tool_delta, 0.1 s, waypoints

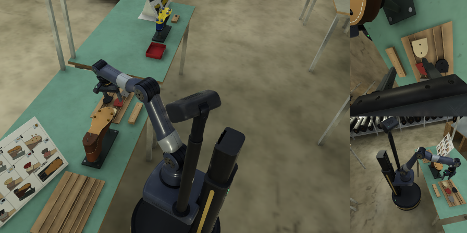R -246 1179 1249, 24 97 2, -94 23 26, 69. Base. Camera 1318, 6 72 69, 100 -8 0

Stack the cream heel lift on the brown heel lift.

R500535557506485504500 B500500500
